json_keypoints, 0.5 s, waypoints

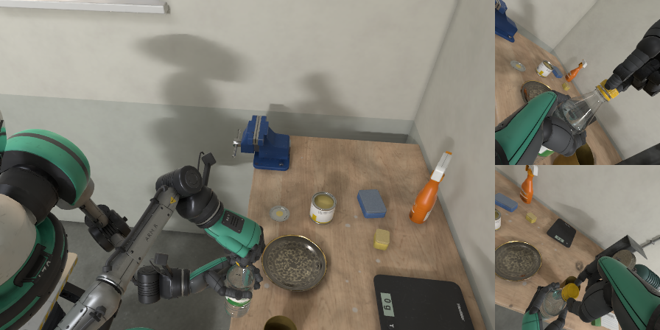R 510 70 259, 1 0 -100, 99 -11 1, 13, tips 16 27 124, 15 67 125, 7 44 68, -10 40 60, -21 40 55. L 527 54 158, 91 -41 -9, -41 -91 2, 23, tips 16 -34 121, 21 -76 123, 4 -67 124, -13 -72 120, -28 -103 103. Camera 568 -348 888, -9 74 -67, 99 12 0
{"right": {"points": [509.0, 70.5, 379.0, 493.3, 71.8, 258.9, 526.4, 68.2, 259.1], "thumb": [15.6, 26.9, 123.7], "index": [14.7, 67.0, 125.4], "middle": [6.5, 43.6, 67.9], "ring": [-9.7, 40.0, 60.4], "little": [-21.1, 39.6, 54.8]}, "left": {"points": [418.2, 103.0, 167.8, 518.7, 34.8, 158.0, 536.0, 73.9, 157.1], "thumb": [15.8, -33.6, 121.4], "index": [20.5, -75.8, 123.1], "middle": [4.2, -67.0, 123.9], "ring": [-12.7, -71.9, 119.5], "little": [-27.7, -103.2, 102.9]}}

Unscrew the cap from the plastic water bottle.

{"right": {"points": [508.7, 70.2, 381.0, 503.2, 62.8, 261.0, 516.9, 77.4, 261.1], "thumb": [16.3, 42.1, 119.3], "index": [17.6, 49.4, 120.2], "middle": [6.6, 44.6, 63.4], "ring": [-10.6, 41.7, 56.1], "little": [-21.2, 40.9, 51.8]}, "left": {"points": [437.2, 133.1, 168.0, 511.1, 38.2, 157.0, 530.7, 57.6, 156.2], "thumb": [20.6, -69.1, 104.5], "index": [20.3, -56.3, 120.2], "middle": [4.2, -63.0, 121.8], "ring": [-12.3, -66.8, 118.4], "little": [-28.0, -101.3, 103.2]}}
